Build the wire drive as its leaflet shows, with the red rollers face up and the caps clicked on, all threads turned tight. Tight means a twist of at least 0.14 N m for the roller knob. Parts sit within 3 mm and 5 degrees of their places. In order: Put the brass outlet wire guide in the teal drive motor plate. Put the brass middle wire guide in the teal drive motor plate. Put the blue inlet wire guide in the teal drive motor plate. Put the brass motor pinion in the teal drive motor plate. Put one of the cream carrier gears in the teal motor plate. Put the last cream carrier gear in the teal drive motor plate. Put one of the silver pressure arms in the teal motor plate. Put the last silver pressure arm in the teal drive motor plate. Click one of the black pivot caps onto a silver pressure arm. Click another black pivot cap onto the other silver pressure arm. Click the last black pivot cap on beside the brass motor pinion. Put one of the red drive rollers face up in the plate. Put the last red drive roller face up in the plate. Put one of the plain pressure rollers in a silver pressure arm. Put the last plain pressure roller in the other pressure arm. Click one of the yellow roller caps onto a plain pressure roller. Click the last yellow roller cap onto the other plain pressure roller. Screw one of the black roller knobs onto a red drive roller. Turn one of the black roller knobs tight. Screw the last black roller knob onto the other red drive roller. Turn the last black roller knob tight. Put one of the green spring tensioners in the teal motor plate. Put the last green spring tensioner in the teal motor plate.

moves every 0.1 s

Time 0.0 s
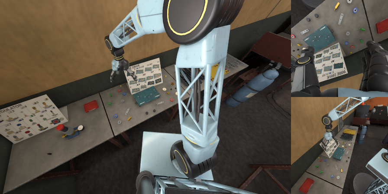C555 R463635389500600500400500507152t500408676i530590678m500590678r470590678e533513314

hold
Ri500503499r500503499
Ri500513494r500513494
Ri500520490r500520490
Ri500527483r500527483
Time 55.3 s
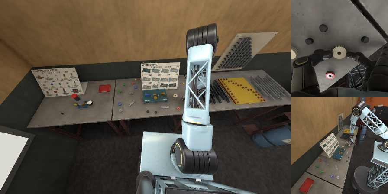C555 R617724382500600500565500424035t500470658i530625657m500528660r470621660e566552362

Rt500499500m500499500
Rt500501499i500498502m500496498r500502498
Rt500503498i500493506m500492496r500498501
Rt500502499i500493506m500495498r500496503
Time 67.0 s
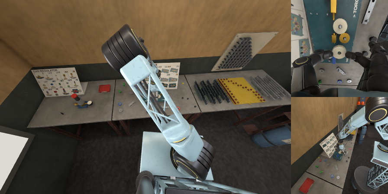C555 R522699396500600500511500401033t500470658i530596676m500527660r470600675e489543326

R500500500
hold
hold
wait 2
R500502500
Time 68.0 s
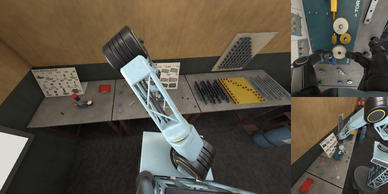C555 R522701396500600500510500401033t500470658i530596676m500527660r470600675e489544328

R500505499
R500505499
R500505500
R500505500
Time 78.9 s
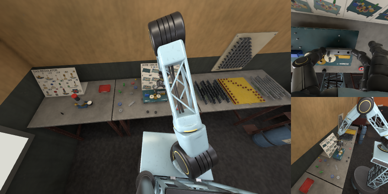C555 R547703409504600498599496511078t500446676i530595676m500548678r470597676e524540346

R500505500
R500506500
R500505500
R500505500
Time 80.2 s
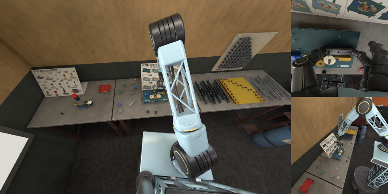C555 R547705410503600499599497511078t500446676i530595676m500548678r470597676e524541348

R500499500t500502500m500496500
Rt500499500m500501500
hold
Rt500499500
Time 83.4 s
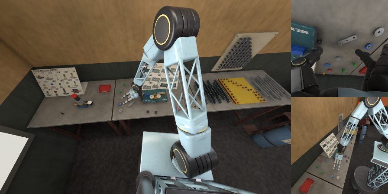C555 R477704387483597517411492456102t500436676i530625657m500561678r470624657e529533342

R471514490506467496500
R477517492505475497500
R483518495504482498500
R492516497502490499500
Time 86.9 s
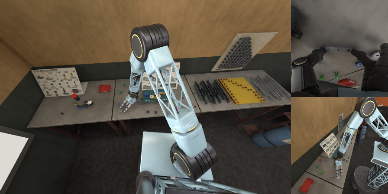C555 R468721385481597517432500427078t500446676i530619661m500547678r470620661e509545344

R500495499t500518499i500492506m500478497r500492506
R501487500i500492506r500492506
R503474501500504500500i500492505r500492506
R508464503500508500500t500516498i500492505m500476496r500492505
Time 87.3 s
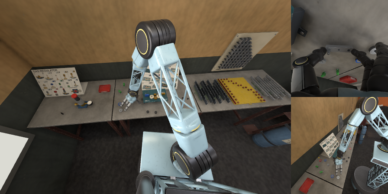C555 R469714385481597518429500430078t500447676i530609668m500548678r470611668e513541343

R518459507500513500500i500492505r500492505
R531459514500518500500i500492505r500493504
R541467519499522500500i500492504r500493504
R546478521499523500500i500491504r500494503
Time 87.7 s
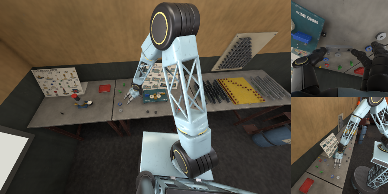C555 R483698392487597522413499451077t500447676i530600674m500548678r470602673e527530337

R549487523500523500500
R550491523500523500500i500496502r500496501
R548495522500520500500
R544498521500516499500r500496501
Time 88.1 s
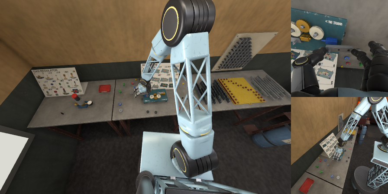C555 R503695401493597525402498480077t500447676i530595676m500548678r470596675e535527336

R536503517500511499500
R526507512500507500500
R515510507500504500500
R506509503
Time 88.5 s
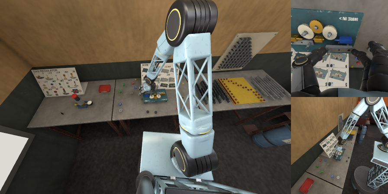C555 R513698405496597525401498489078t500447676i530594676m500548678r470594676e538528339

R500506500
R499503499501500499500
hold
hold
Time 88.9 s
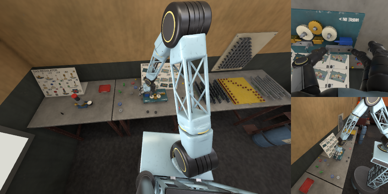C555 R513700405497597526401499490078t500447676i530594676m500548678r470594676e536530340

hold
hold
R500501500499500501500
R501503501496499503500
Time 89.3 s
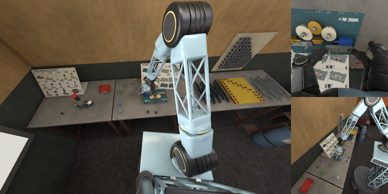C555 R513700405496597525401499489078t500447676i530594676m500548678r470594676e537530340

R503504502496498504500
R503505502
R499505500499499501500
R498506499
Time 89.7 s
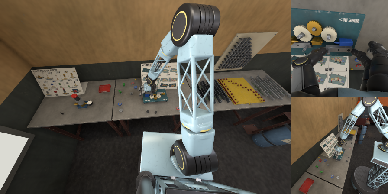C555 R513702406493597522401495488078t500447676i530594676m500548678r470594676e545532345

R501506500
R500506500
R500505500
R500506500
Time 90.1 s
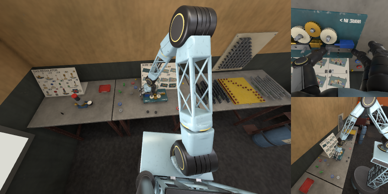C555 R513705406493597522401495488078t500447676i530594676m500548678r470594676e544534346

R500506500
R500505500
R500500500
R500499500
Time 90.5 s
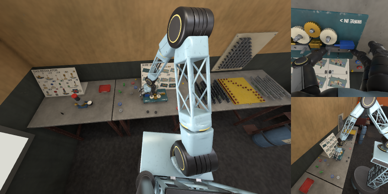C555 R513705406493597522401496488078t500447676i530594676m500548678r470594676e542534346

hold
hold
hold
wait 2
R500502500
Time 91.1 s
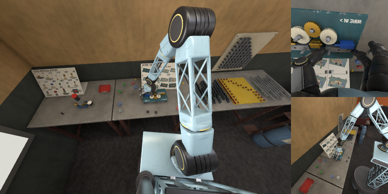C555 R513705406493597522401495488078t500447676i530594676m500548678r470594676e543534346

R500503500
R500504500
R500505500
hold
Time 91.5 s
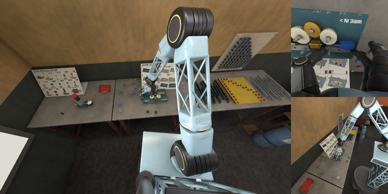C555 R513705406494597522401496488078t500447676i530594676m500548678r470594676e542534346

R500500500
hold
R501500500
hold
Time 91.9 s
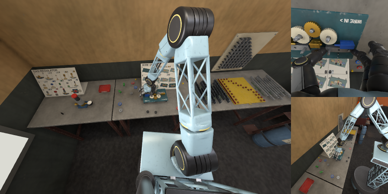C555 R513705406493597522401496488078t500447676i530594676m500548678r470594676e542534346

hold
hold
R500496499
R500492499
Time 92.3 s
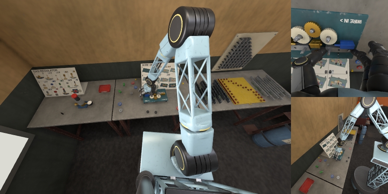C555 R513705406493597522401496488078t500447676i530594676m500548678r470594676e543534346

R500490500
R500490500
R500491500
R500492500
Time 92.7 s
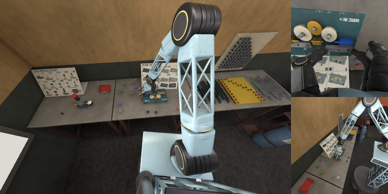C555 R513701406493597522401495488078t500447676i530594676m500548678r470594676e546531344

R501495500
hold
R500499500
hold
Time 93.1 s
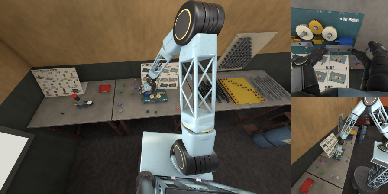C555 R513699406493597522401495488078t500447676i530594676m500548678r470594676e547531343

hold
hold
R500501500500500501500
R500503501499500502500
R501505501
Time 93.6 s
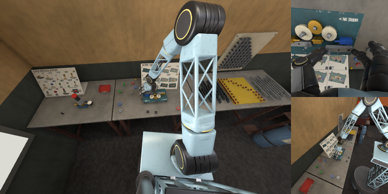C555 R513700406491597521401494488078t500447676i530594676m500548678r470594676e549531344

R501506501500499501500
R500506499
R500505499
R500505500
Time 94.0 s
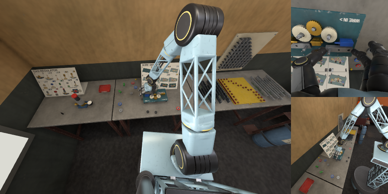C555 R513702406490597521401493487078t500447676i530594676m500548678r470594676e548533346

R500506500
R500506500
R500505500
R500505500
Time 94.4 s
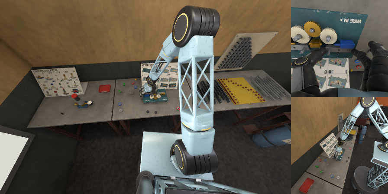C555 R513705406490597521401493487078t500447676i530594676m500548678r470594676e547534347

R500500500
hold
hold
hold
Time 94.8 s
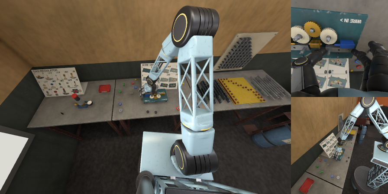C555 R513705406491597521401494487078t500447676i530594676m500548678r470594676e546534347

hold
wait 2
R500501500
R500502500
R500504500
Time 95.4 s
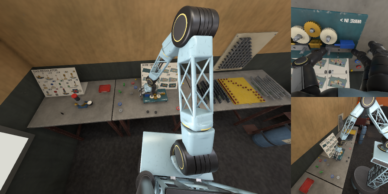C555 R513705406491597521401494487078t500447676i530594676m500548678r470594676e546534347

R500505500
hold
R500500500
hold
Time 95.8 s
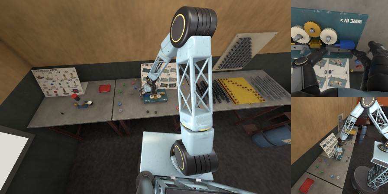C555 R513705406492597521401495487078t500447676i530594676m500548678r470594676e545534347

hold
hold
hold
hold
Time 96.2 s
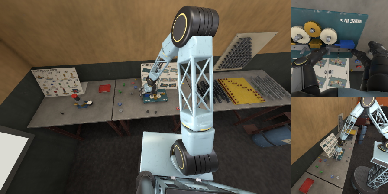C555 R513705406491597521401494487078t500447676i530594676m500548678r470594676e546534347

R500496500
R500492500
R500490500
R500490500
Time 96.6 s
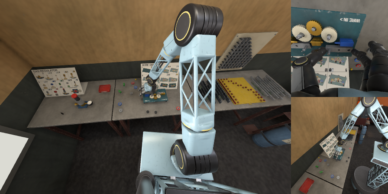C555 R513702406491597521401493487078t500447676i530594676m500548678r470594676e548533346

R500491500
R500493500
R500496500
R500498500
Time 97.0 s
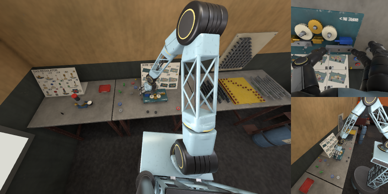C555 R513699406491597521401493487078t500447676i530594676m500548678r470594676e550531344

hold
R500499500
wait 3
R501501500500501500500
R501503500500501499500
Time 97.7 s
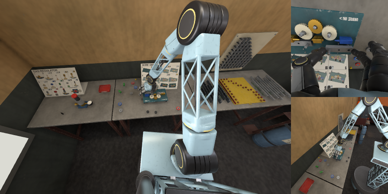C555 R513699406491597521401493487078t500447676i530594676m500548678r470594676e550531344

R500505500500501499500
R500506500
R500506500
R500505500
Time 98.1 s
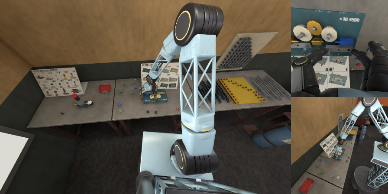C555 R513702406492597521401494488078t500447676i530594676m500548678r470594676e547532345

R500505500
R500505500
R501506501
R501506501
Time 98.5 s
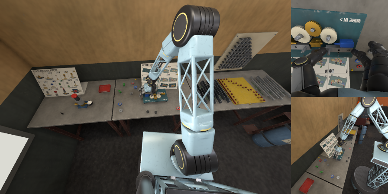C555 R513704406492597521401494488078t500447676i530594676m500548678r470594676e546534347

R500506500
R500506500
R500500500
hold
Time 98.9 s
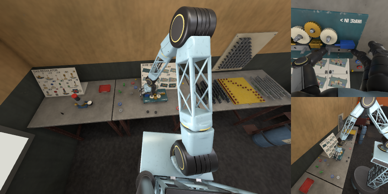C555 R513705406492597521401495488078t500447676i530594676m500548678r470594676e545534347

hold
hold
hold
hold
